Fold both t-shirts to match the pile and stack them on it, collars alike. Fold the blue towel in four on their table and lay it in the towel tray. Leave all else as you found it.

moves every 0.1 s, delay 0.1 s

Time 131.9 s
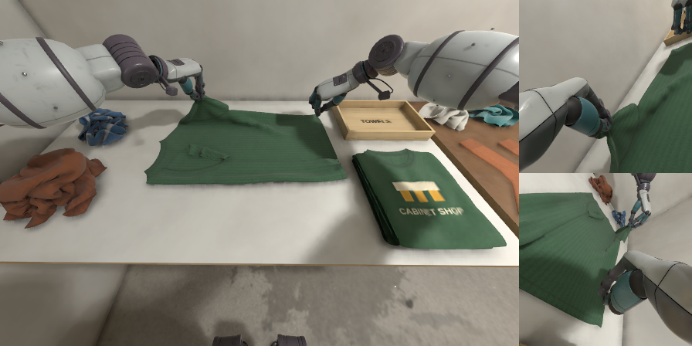C552 R560596405498593537400496503000t519553649i532564654m505563653e641531292 L442580407501592539450535421000t520449653i531440654m506436656e350536283 E500552

hold
Rt501508498i500494498m501497499
Rt500492502i500501500m500501500
Rt500493503i499501501m500501501
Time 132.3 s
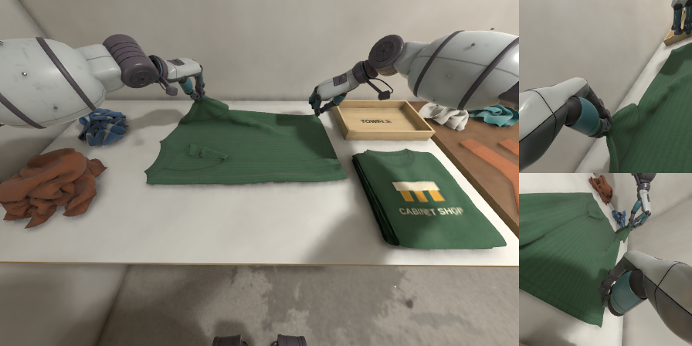C552 R560596405498593537400496503000t520551650i532564654m505563654e641531292 L442580407501592539450535421000t520449653i531440654m506436656e350536283 E500552

Rt500494503i499502501
Rt501500501i499500500
Rt501503500
Rt501504500i499499500m501500500
hold
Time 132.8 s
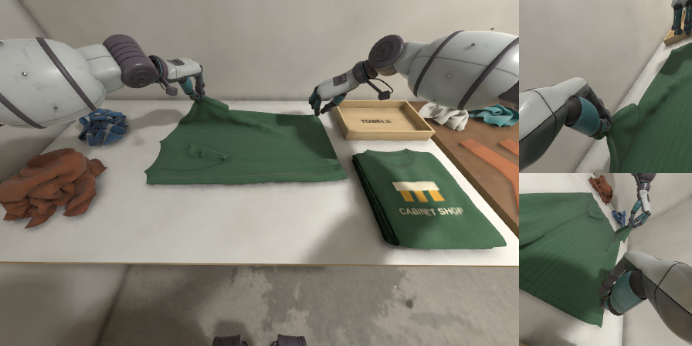C552 R560596405498593537400496503000t520545653i531566655m505565655e641531292 L442580407501592539450535421000t520449653i531440654m506436656e350536283 E500552

Rt501503500
Rt500503500m500499499
Rt502509497i499492497m500496498
Rt503521492i499484493m501492496
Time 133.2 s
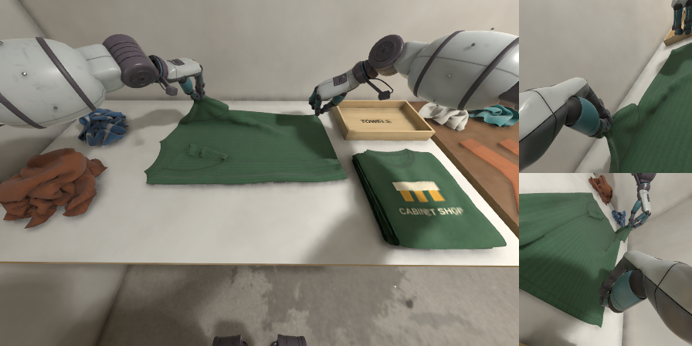C552 R560596405498593537400496503000t521550653i530565655m506564654e641531292 L442580407501592539450535421000t519448653i531440654m506436656e350536283 E500552

Rt504528487i499479490m501490495
Rt503520492i500485493m500494497
Rt502512495i500491496m500498499
Rt501504498i501496498m500501500
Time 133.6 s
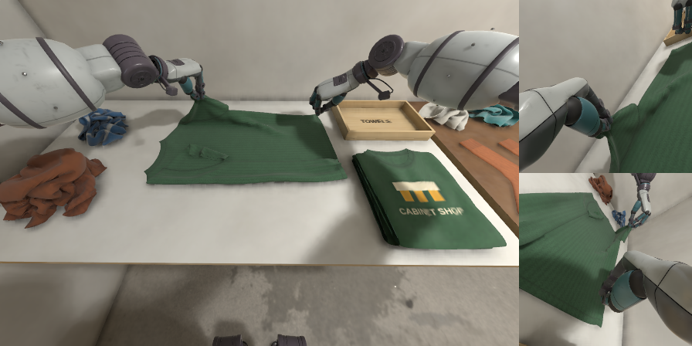C552 R560596405498593537400496503000t521553652i532563654m506561653e641531292 L442580407501592539450535421000t519448653i531440654m506436656e350536283 E500552

Rt500496500i499501500m500503501
hold
hold
hold
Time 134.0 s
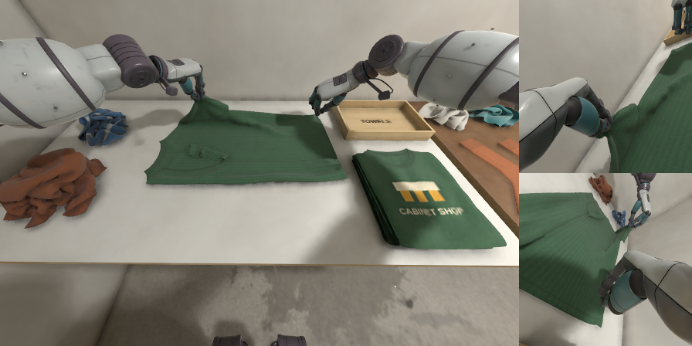C552 R560596405498593537400496503000t520549652i531564654m506563654e641531292 L442580407501592539450535421000t519448653i531440654m506436656e350536283 E500552

Rt501509497i500494498m500497499
Rt503522492i499485494m501493497
Rt504529487i499481491m501491495
Rt503520492i498487494m501494497
Rt503511495i502491496m500497498
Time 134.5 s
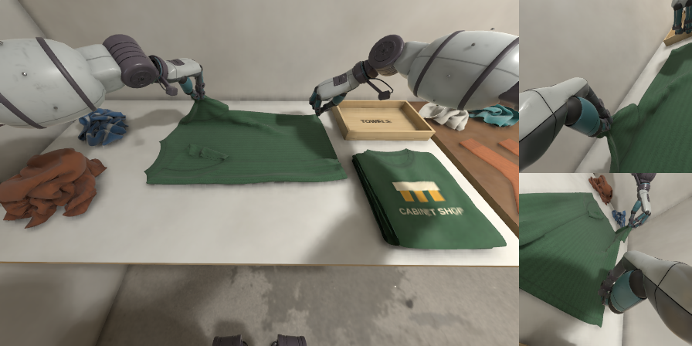C552 R560596405498593537400496503000t518553650i525564654m506562653e641531292 L442580407501592539450535421000t519448653i531440654m507436656e350536283 E500552

Rt503504498i506495499m499499500
Rt501496500i501501500m499502500
Rt500494501i500503501m499502501
Rm500502501
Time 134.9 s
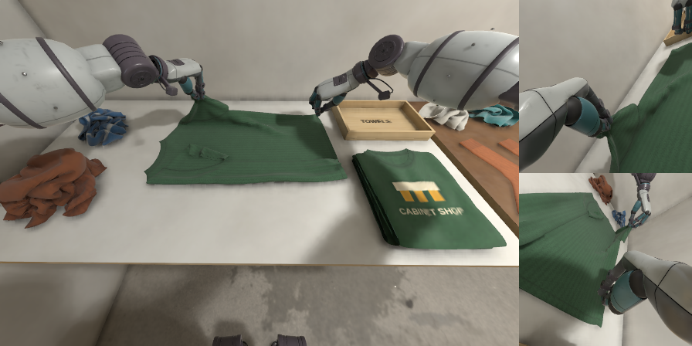C552 R560596405498593537400496503000t520551650i531564654m505563653e641531292 L442580407501592539450535421000t519448653i531440654m507436656e350536283 E500552

Rt501500500i500499500m500500501
Rt502515495i499490496m501495498
Rt504528489i498481491m501491495
Rt504527488i498482491m501491495
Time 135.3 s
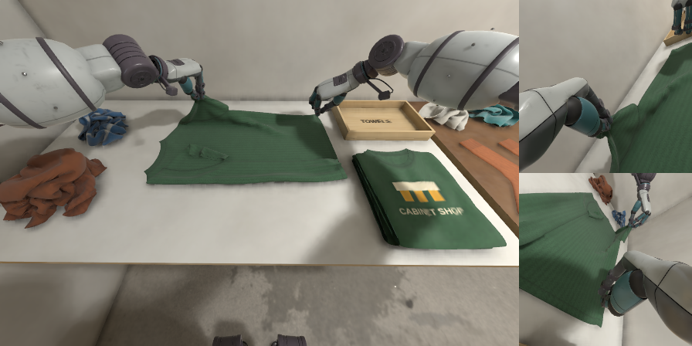C552 R560596405498593537400496503000t520550650i532563654m505563654e641531292 L442580407501592539450535421000t519448653i531440654m507436656e350536283 E500552

Rt503517493i496490495m501495497
Rt501504497i496499499m501497498
Rt502497500i501500500m500498499
Rt500490503i500505503m500501501
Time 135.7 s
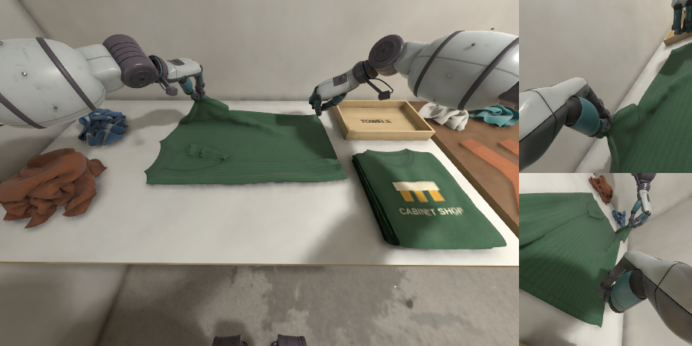C552 R560596405498593537400496503000t519559647i533560652m505563653e641531292 L442580407501592539450535421000t519448653i531440654m507436656e350536283 E500552

Rt500488503i500506503m500502501
Rt500489503m500502501
Rm499502501
Rt500497501m500501500
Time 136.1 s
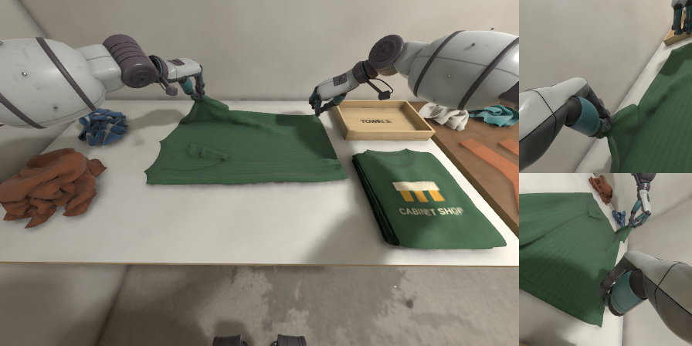C552 R560596405498593537400496503000t519549650i533565655m505564654e641531292 L442580407501592539450535421000t519448653i531440654m507436656e350536283 E500552

R500500501t501494502i500506501m500506501
R500500504499500500500t501483502i500520502m500519501
R499501508497500500500t501475502i499527500m500525501
R498502511496500500500t501479501i499521500m501518499 Lt503501500i499498500m499497500
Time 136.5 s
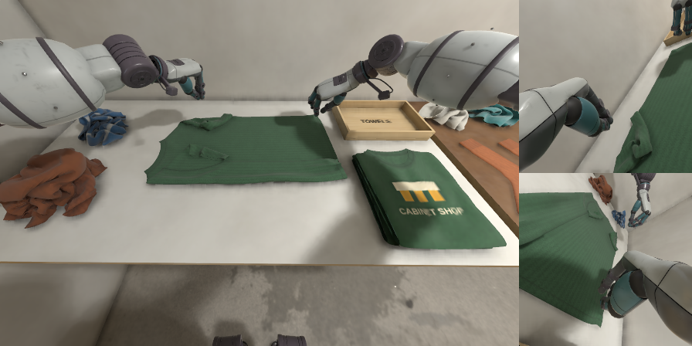C552 R560596406498593536400496503020t520537652i533578657m505576655e640532293 L442580407501592539450535421000t518447653i531440654m507438654e350536283 E500552

R497503514495500500500i498513498m501514499 Li499496501
R496504515494500500500
R496505516493500500500i499502499e479499519 Lt504485495i499508496m500504497
R496506515493500500500m500501500 Lt504483494i499510495m500505497
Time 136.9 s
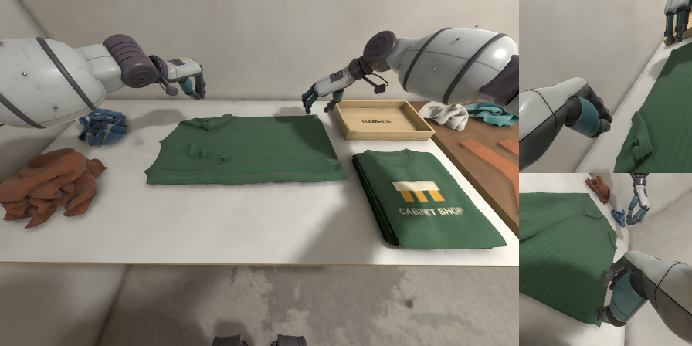C552 R558598412497596529400496503054t520521653i531595655m506594655e633533300 L442580407501592539450534421000t519449653i530436655m506435654e350536283 E500552

R497506515493500500500t501501501i499499500 Lt504487496i500507497m500504498
R497508513493500499500 Lt503492497i501504498m500502499
R497508513493500499500 Lt503498499i501501500m500501500
R497509512493500500500 Lt502500499i500499500m501500500
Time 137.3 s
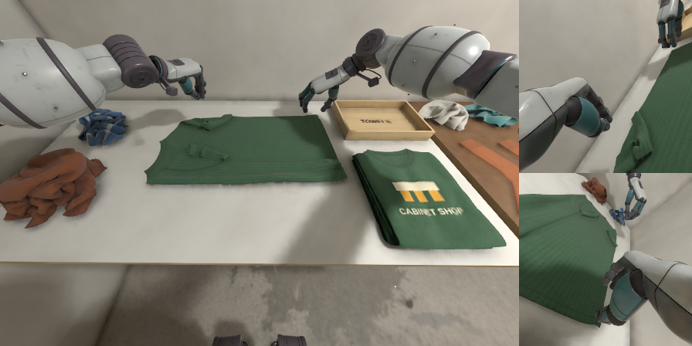C552 R557601417497598519400496503053t521521653i530594655m506595655e623534308 L442580407501592539450534421000t519447652i531436654m505436654e350536283 E500552

R497510511493501500500 Li500501500
R497511510493501499500 Li500501500m500501500
R497511509493500499500 Lm500501500
R498513508493500500500
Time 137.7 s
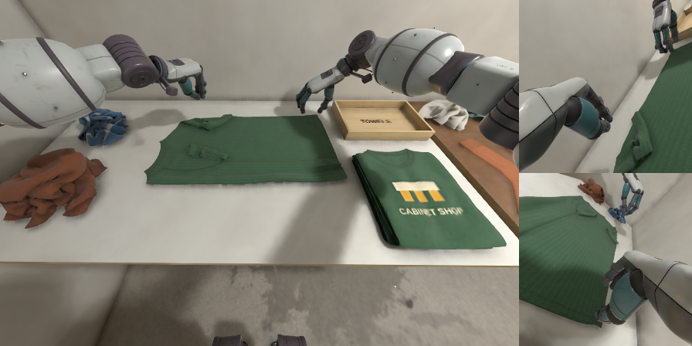C552 R556605421497600508400497504053t521522653i530594655m506595655e612537315 L442580407501592539450534421000t519449652i531436655m506436654e350536283 E500552

R498515506494500500500
R499516504496500499500
R499515502498500499500e487504507 Lt502497500
R500514501
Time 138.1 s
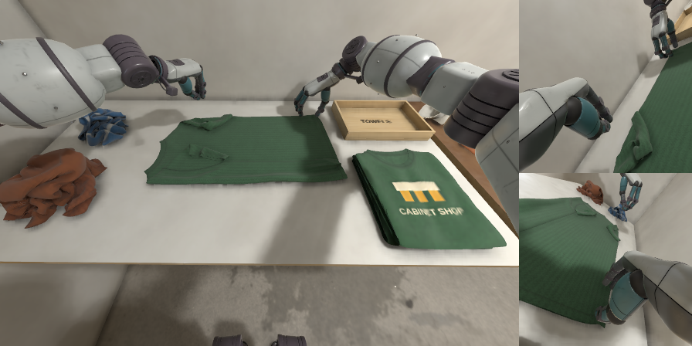C552 R555611423497600500400497504053t521522653i530594655m506595655e604541319 L442580407501592539450534421000t519449652i531436655m506436654e350535283 E500552

R500511500
R501508500 Li500501499
hold
L500501501
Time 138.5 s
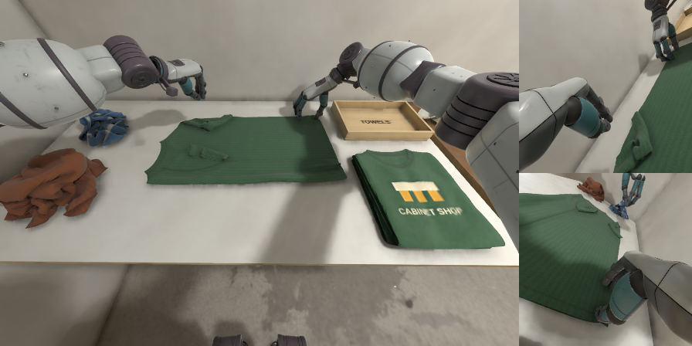C552 R555614423498600500400498504052t521522653i530594655m506595655e603542320 L442580407501592539450535421000t519448653i531436655m506436654e350536283 E500552

hold
hold
Rt500501500i500497500m500498500
Rt500505500i500494500m500495500
R500505500i500493500m500495500
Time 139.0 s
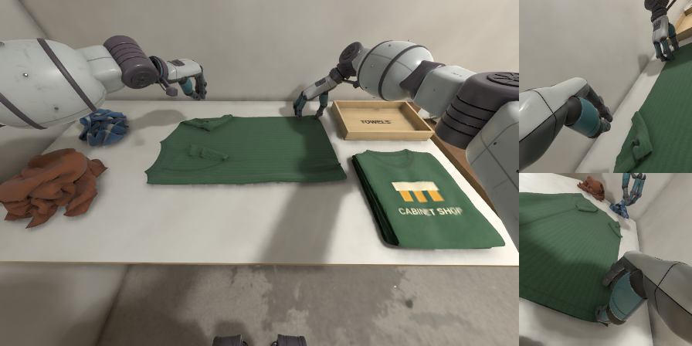C552 R555614423498600500400498504049t521523653i530592655m506593655e603542320 L442580407501592539450535421000t519448652i531435654m506436654e350536283 E500552

Ri500493500m500495500
Rt500505500i500493500m500495500
Ri500493500m500495500 Lt501498499
Rt501506500i500493500m500495500
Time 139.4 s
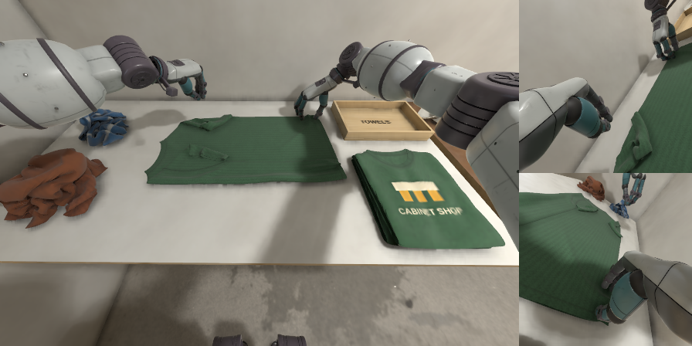C552 R555614423498600500400498504041t521525654i530584655m506587655e603542320 L442580407501592539450535421000t519448652i531435654m506436654e350536283 E500552

Rt501506500i500492500m500495500
Rt501506500i500492499m500495500
Rt501507500i500492499m500495500
Rt501507499i500492499m500495500
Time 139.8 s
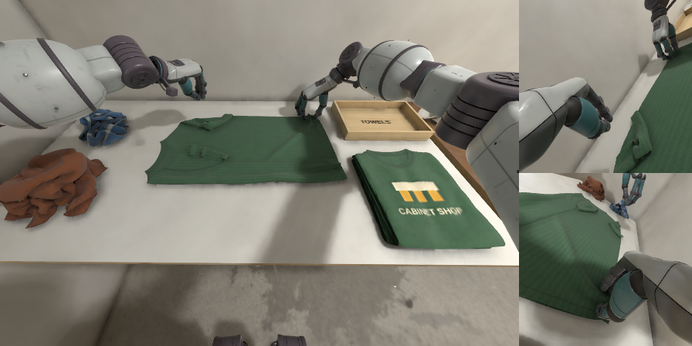C552 R555614423498600501400498504029t521529654i530575655m506580655e603542320 L442580407501592539450535421000t519448652i531436654m506436654e350536283 E500552

Rt501508500m500495500
Rt501507500i500494500m500495500
Rt500506500i500494500m500495500
Rt500501500i500494500m500495500
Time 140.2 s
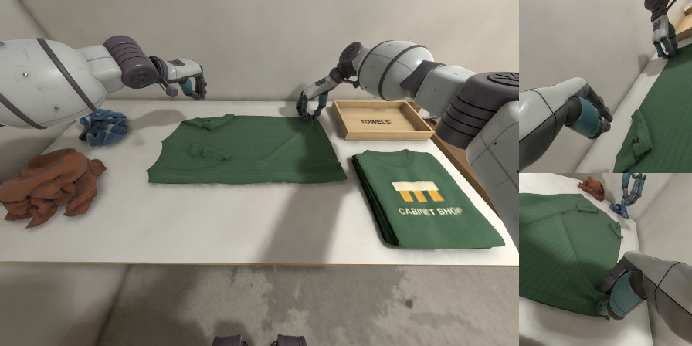C552 R555614423498600501400498504018t521534654i530569655m506575655e603542320 L442580407501592539450535421000t519448652i531436654m506436654e350536283 E500552

Ri500493499m500494500
Ri500493499m500494500
Rm500494500
Rm500494499
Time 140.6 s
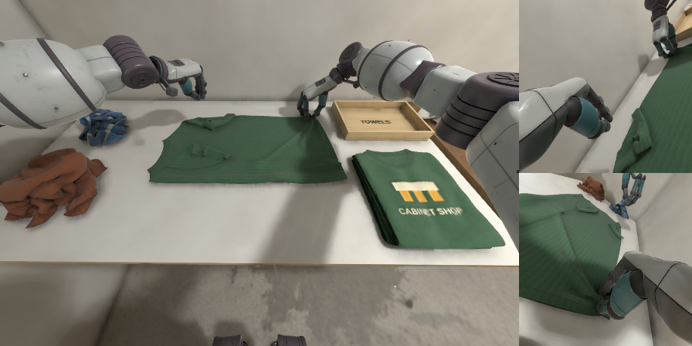C552 R555614423498600500400498504011t521534654i530563655m506568655e604542320 L442580407501592539450535421000t519448652i531436654m506436654e350536283 E500552

Rm500494500
Rt501509498i500497499m500498499
Rt502523494i499489495m501496497
Rt504535488i499481491m501492494
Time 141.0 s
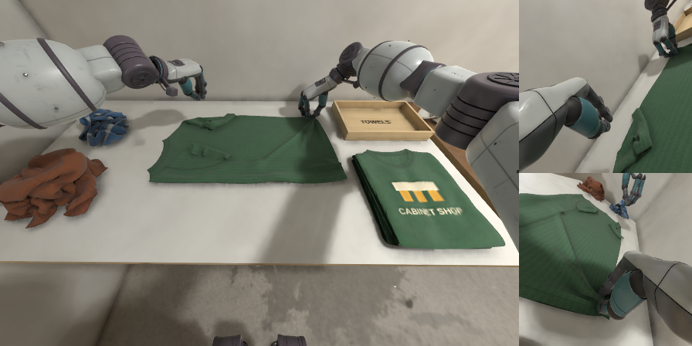C552 R555615423498600500400498504003t521538653i530559654m506562654e604542320 L442580407501592539450535421000t519448652i531436654m506436654e350536283 E500552

Rt505536486i498478489m501490495
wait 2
Rt504535486i498478489
R499504500m501490495
hold
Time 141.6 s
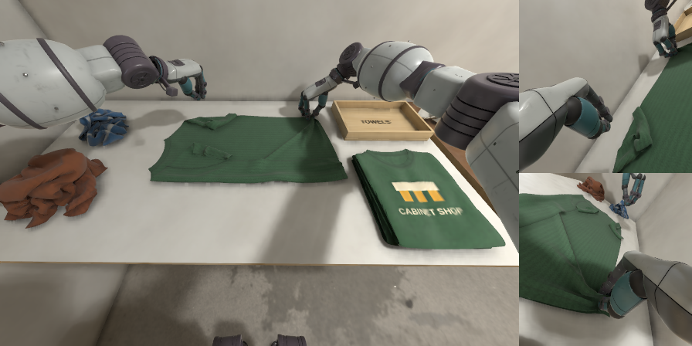C552 R555615423498600500400498504000t521540653i530560654m507561654e603542320 L442580407501592539450535421000t519448652i531436654m506436654e350536283 E500552

Rt505536486
R499504500
hold
R498504500
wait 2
